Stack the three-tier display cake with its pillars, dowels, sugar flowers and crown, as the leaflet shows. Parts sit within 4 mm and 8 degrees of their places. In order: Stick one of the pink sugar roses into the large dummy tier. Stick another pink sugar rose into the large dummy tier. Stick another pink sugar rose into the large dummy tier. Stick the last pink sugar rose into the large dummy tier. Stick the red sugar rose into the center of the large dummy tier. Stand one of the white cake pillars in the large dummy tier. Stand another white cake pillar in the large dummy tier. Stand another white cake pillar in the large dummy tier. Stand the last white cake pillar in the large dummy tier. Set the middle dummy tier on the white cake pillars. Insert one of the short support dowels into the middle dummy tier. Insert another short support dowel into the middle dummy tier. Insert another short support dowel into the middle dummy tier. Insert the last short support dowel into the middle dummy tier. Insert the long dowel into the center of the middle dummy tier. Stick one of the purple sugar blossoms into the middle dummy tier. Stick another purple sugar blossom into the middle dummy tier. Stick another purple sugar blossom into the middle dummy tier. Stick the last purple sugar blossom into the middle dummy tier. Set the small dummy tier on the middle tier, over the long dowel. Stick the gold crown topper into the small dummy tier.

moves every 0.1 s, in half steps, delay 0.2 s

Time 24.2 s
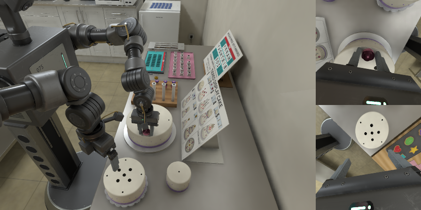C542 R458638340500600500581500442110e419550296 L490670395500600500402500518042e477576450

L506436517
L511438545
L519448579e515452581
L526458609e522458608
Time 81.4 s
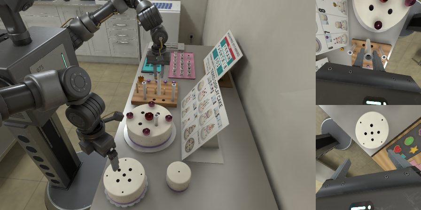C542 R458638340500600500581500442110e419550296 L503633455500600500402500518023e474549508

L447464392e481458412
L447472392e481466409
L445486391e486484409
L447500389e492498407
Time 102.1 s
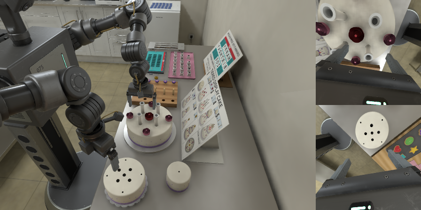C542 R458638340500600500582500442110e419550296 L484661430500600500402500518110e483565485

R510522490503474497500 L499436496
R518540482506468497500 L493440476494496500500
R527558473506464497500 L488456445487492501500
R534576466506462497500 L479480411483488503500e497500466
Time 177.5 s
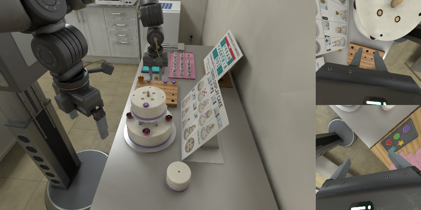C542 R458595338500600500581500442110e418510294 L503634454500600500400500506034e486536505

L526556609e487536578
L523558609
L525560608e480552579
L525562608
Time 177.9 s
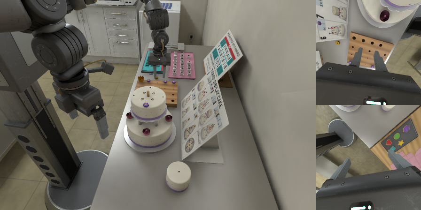C542 R458595338500600500581500442110e418510294 L507645474500600500400500506034e483542520

L526566609
L526566606e477556559
L523568603
L523570601
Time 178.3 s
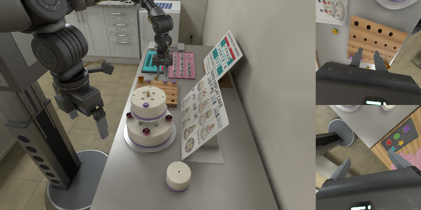C542 R458595338500600500581500442110e418510294 L512657495500600500400500506034e479552532

L524572598
L522576593
L518574578e486558511
L511566554
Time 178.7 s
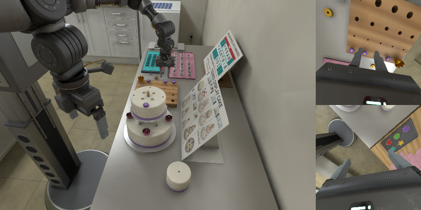C542 R458595338500600500581500442110e418510294 L516671513500600500400500506034e475562538

L507546527
L503524509
hold
hold
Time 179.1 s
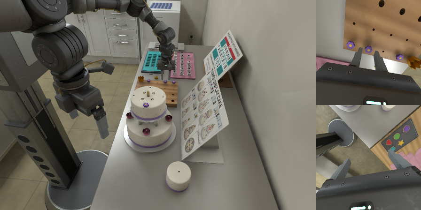C542 R458595338500600500581500442110e418510294 L518681520500600500400500506034e474570537

hold
L499508501
L497520500
L497526500
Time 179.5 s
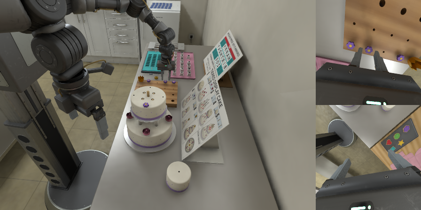C542 R458595338500600500581500442110e418510294 L518681520500600500400500506034e474570537

L499524499
L500516500
hold
hold
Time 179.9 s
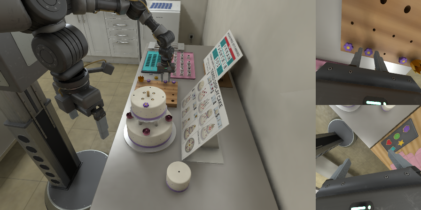C542 R458595338500600500581500442110e418510294 L517685520500600500400500506034e474574536

hold
L500500500500500500497
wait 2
L499500499500500500497
hold
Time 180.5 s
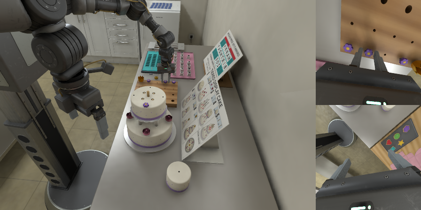C542 R458595338500600500581500442110e418510294 L518685520500600500400500506031e475574536

L500498500500500500497
hold
L500500500500500500497
L500500500
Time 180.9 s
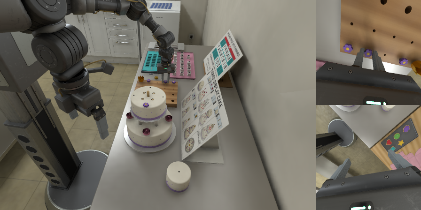C542 R458595338500600500581500442110e418510294 L518685520500600500400500506025e475574536

L500500500500500500497
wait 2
L500490500
L500470500
L500444497
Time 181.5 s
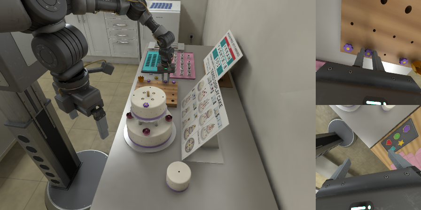C542 R458595338500600500581500442110e418510294 L518685520500600500400500506023e475573536

L496424490
L487412476
L476408450
L468410428e501444507
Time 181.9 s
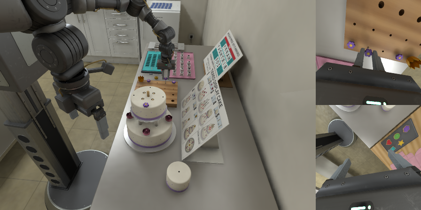C542 R458595338500600500581500442110e418510294 L517673519500600500400500506023e473565541

L462414411e507444493
L460420405
L457426402
L457430399
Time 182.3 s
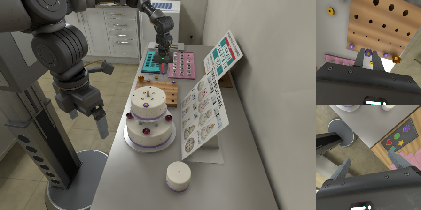C542 R458595338500600500581500442110e418510294 L511656504501600500400501506023e474555541

L455434398
L457436397
L454438397e527462437
L454440394e527456431
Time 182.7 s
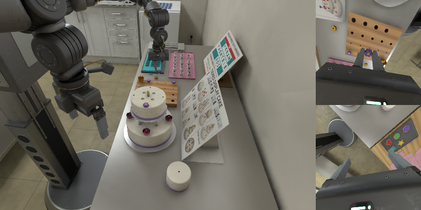C542 R458595338500600500581500442110e418510294 L504645487501600500400501506023e478549534

L454442394e526442418
L452446392e523444410
L452446392e519448408
L452450392e515458407
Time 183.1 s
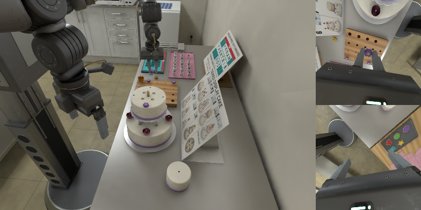C542 R458595338500600500581500442110e418510294 L496634468500600500400500506023e483539519

L453450389e508444397
L451454388e502444391
L451458388e496454388
L453468389e495474392
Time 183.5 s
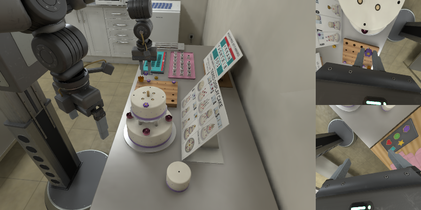C542 R458595338500600500581500442110e418510294 L487625447500600500400500506023e485529500

L454480391
L462500411
L475520440
L486526472
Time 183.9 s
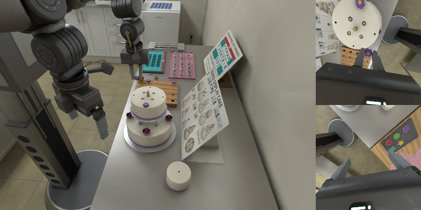C542 R458595338500600500581500442110e418510294 L479619427500600500400500506023e484526480

L494518491
hold
hold
hold
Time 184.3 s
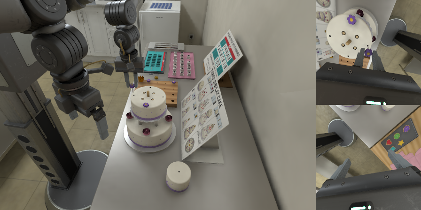C542 R458596338500600500581500442110e418510294 L476623421500600500400500506023e484529476

L501508499
L503518500
L501522501
L501522501
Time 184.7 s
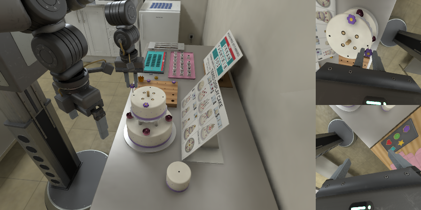C542 R457595338500600500581500442110e418510294 L476624421500600500400500506023e485530476

L500526500
L500534500
L500538500
L500536500
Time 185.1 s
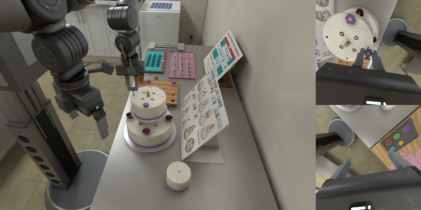C542 R458595338500600500581500442110e418510294 L477628421500600500400500506023e485534475

L500524500
hold
L499502501
hold
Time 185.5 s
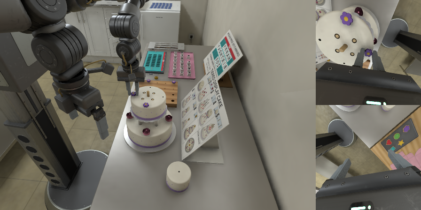C542 R458595338500600500581500442110e418510294 L477634421500600500400500506023e486538475

hold
hold
L500500500500500500511
hold
hold
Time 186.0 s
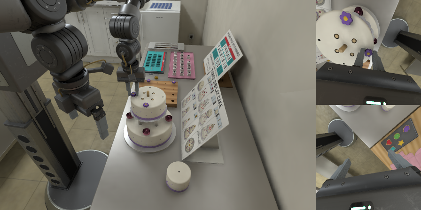C542 R458595338500600500581500442110e418510294 L477634421500600500400500506023e486538475

hold
L500496500
L500480500
L500462503e494464508
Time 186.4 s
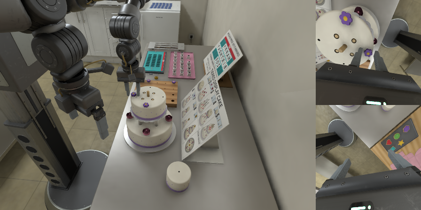C542 R458595338500600500581500442110e418510294 L476634421500600500400500506034e486538475

L501456516
L503464534
L508486565
L514506593
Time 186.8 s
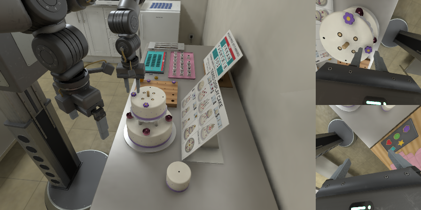C542 R458596338500600500581500442110e418510294 L477628422500600500400500506034e485532478

L518526615
L518536620e502518610
L515542620
L514542616
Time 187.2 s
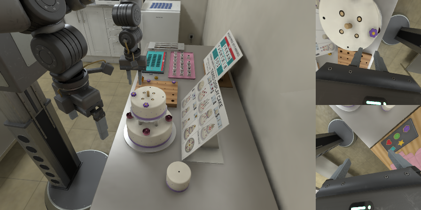C542 R458595338500600500581500442110e418510294 L479630440500600500400500506034e486534497

L515546615
L516548613
L516552616
L516552616e467534600
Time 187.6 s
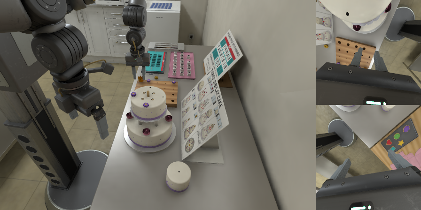C542 R457595338500600500581500442110e418510293 L482638461500600500400500506034e483540517

L515554615e461534597
L515554612
L514556610e450550594
L515558609e446554590
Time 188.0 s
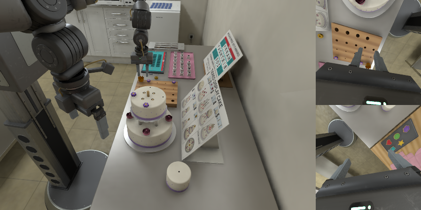C542 R458595338500600500581500442110e418510294 L484648483500600500400500506034e476547536

L515560612e447546580
L515564609e443548570
L515564606e446544562
L512570600
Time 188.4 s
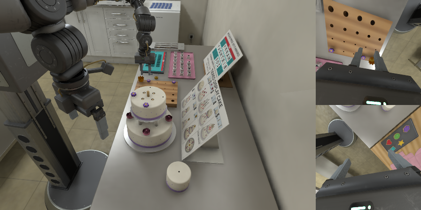C542 R458596338500600500581500442110e418510294 L487659503500600500400500506034e466556551

L511568582
L510566558
L505560531
L501554510
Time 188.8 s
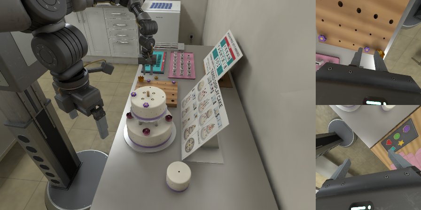C542 R458595338500600500581500442110e418510294 L489672521499600500400499506034e460564558

L500534500
hold
L500500500
hold
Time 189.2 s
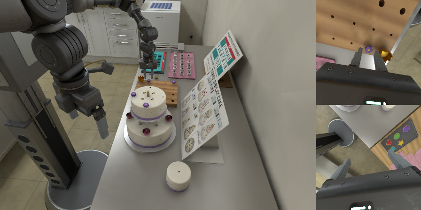C542 R458595338500600500581500442110e418510294 L490681523500600500400500506034e460568556

hold
L500510500
L499520501
L499526501
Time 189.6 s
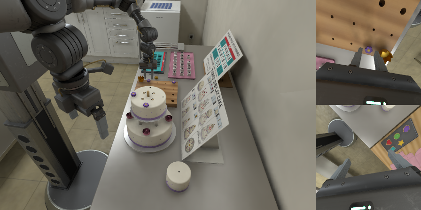C542 R458595338500600500581500442110e418510294 L489680523500600500400500506034e460568556

L497524500
L501516499
L499508499
hold
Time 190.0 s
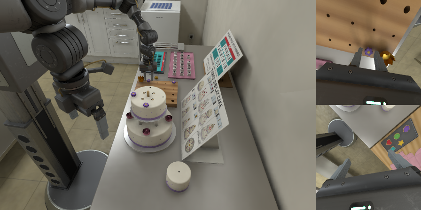C542 R458595338500600500581500442110e418510294 L489685524500600500400500506034e461571555

hold
hold
L500500500500500500497
hold
L500500500500500500497
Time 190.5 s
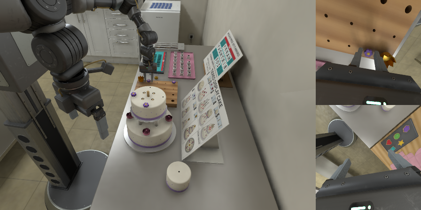C542 R458595338500600500581500442110e418510294 L489686523500600500400500506034e461571555

hold
L500498500500500500497
hold
L500500500500500500497
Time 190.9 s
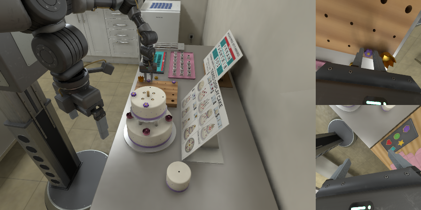C542 R458595338500600500581500442110e418510294 L489686523500600500400500506025e461571555

L500500500
L500500500500500500497
hold
L500490500
L500470500
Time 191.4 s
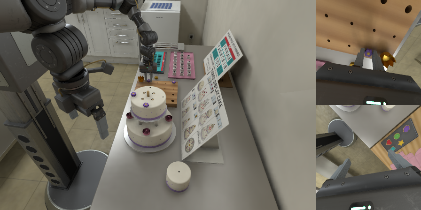C542 R458595338500600500581500442110e418510294 L489685523500600500400500506023e461571555

L500450500
L499436499e490460518
L503428486e496456513
L506426463e509460497
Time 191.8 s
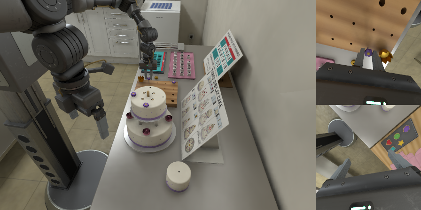C542 R458595338500600500581500442110e418510294 L489678523500600500400500506023e459567558

L512426438e524466479
L515426418e538466462
L517428407500500500500e546466452
L518428401e551464444
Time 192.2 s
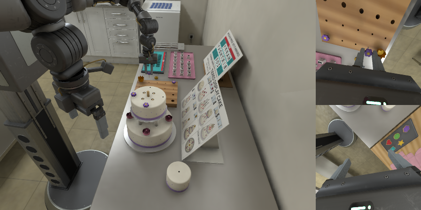C542 R458595338500600500581500442110e418510294 L491664514500600500400500506023e463560555

L516432400
L516434397
L518436398
L518438395
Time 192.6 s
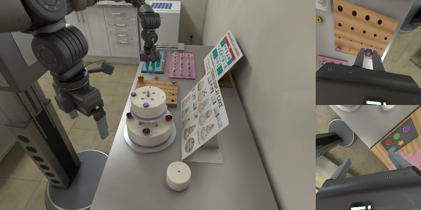C542 R458595338500600500581500442110e418510294 L494651495501600500400501506023e472553544

L518440395
L518442395e539458411
L519442394e534440398
L519444394e529440396
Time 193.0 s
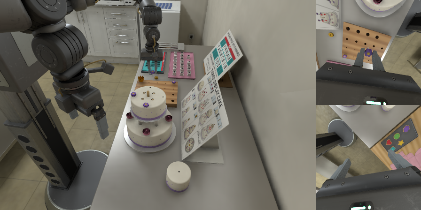C542 R458595338500600500581500442110e418510294 L498640476500600500400500506023e480547529

L518446393e523454398
L519448391e518466401
L519450391e510458394
L519454391e503452390
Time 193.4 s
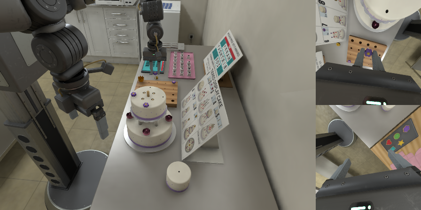C542 R458595338500600500581500442110e418510294 L502629456500600500400500506023e485537510

L519456388e498458390
L519460386
L519470388
L518484395
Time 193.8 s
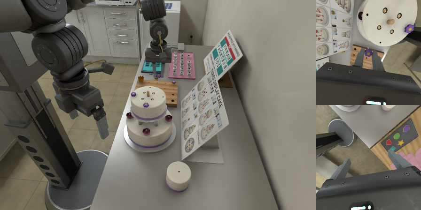C542 R458595338500600500581500442110e418510294 L506620432500600500400500506023e485530489

L513504417
L510522445
L506528475
hold
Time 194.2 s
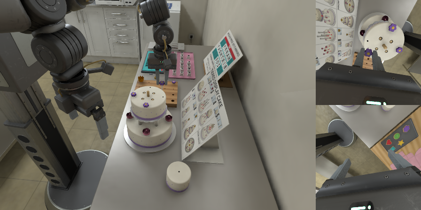C542 R458596338500600500581500442110e418510294 L509620419500600500400500506023e484532472

L500506500
hold
hold
L500508500
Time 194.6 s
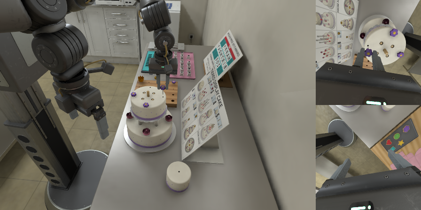C542 R458595338500600500581500442110e418510294 L509623418500600500400500506023e484533470

L501518499
L500524500
L500522500
L500526500
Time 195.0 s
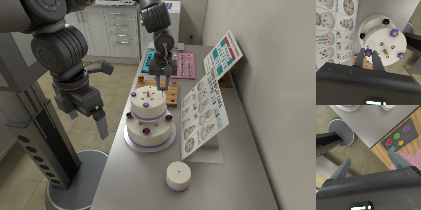C542 R458595338500600500581500442110e418510294 L509626417500600500400500506023e485535470

L500532500
L500538500
L500536500
L499526501
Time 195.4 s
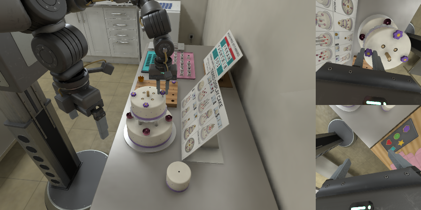C542 R458595338500600500581500442110e418510294 L509631417500600500400500506023e485539470

L499512501
hold
hold
L500500500500500500511
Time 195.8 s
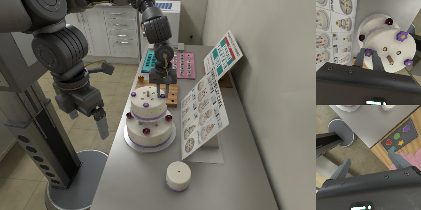C542 R458595338500600500581500442110e418510294 L509634417500600500400500506023e485541469

hold
hold
hold
L499496501
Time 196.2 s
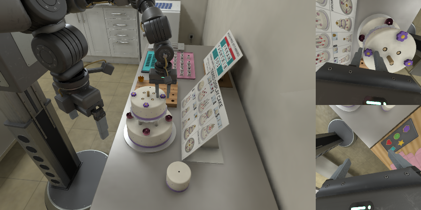C542 R458595338500600500581500442110e418510294 L509634417500600500400500506034e485542469

L499480501e497480500
L500462503
L503454511
L504462527
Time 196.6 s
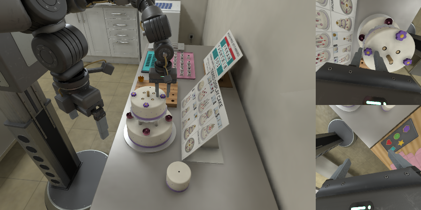C542 R458595338500600500581500442110e418510294 L509631418500600500400500506034e485538470

L514480557
L519504585
L526524606
L526536612e509512589
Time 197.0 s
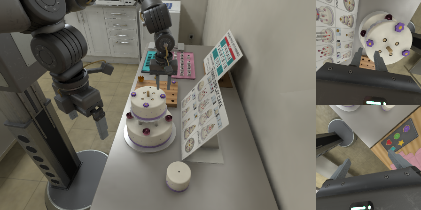C542 R457596338500600500581500442110e418510294 L511627426501600500400501506034e486535478

L526542612
L525546610
L523548609
L525550608
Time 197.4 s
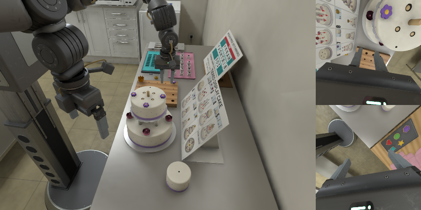C542 R458595338500600500581500442110e418510294 L516634447500600500400500506034e487538495

L525552608
L525554608e493526564
L525554605
L525554605
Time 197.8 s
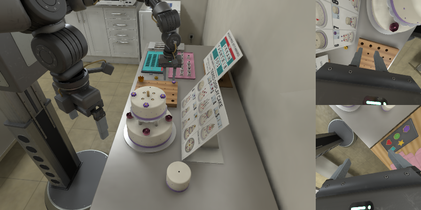C542 R458595338500600500581500442110e418510294 L520644467500600500400500506034e486544509

L523558603e487552558
L525558605
L525562605
L525562602e486554540
